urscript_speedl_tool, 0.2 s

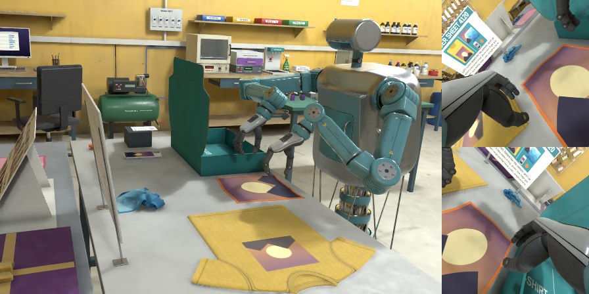R 126 451 1587, 0 100 0, -93 0 -36, 39, tips 16 21 124, 21 74 125, 4 76 125. L 213 462 1386, 0 100 0, 96 0 27, 44, tips 15 -17 124, 21 -77 125, 4 -77 125. Base. Camera 568, 1 27 96, 100 -5 0

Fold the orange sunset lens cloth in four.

speedl(in_tool([-0.015, -0.018, 0.112, -0.01, 0.00, -0.04]), a=5) # right
rq_move(136) # right
set_thumb([0.000, 0.000, 0.000]) # right
set_index([0.000, 0.000, 0.000]) # right
set_middle([0.000, 0.000, 0.000]) # right
speedl(in_tool([0.055, -0.018, 0.087, -0.01, -0.01, 0.07]), a=5) # left
rq_move(135) # left
set_thumb([0.000, 0.000, 0.000]) # left
set_index([0.000, 0.000, 0.000]) # left
set_middle([0.000, 0.000, 0.000]) # left
set_base([0.000, 0.000, 0.00])
